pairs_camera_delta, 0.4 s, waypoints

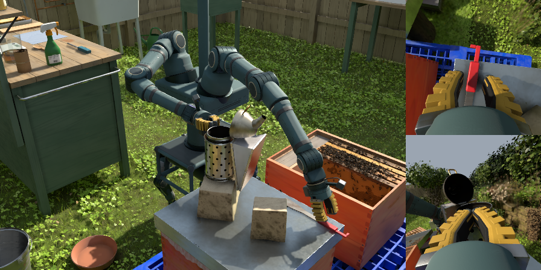R 35 -35 1495, 39 25 -89, -91 20 -35, 0. L 420 269 1423, 33 94 12, -75 33 -58, 36. Camera 1620, -2 -87 -48

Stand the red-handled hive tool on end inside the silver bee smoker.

R: position x=-1 y=+8 z=+5 rotation rx=+1.2 ry=+0.0 rz=-0.1 grip=+1 | L: position x=+3 y=+27 z=+11 rotation rx=+0.0 ry=+0.5 rz=+0.2 grip=-2
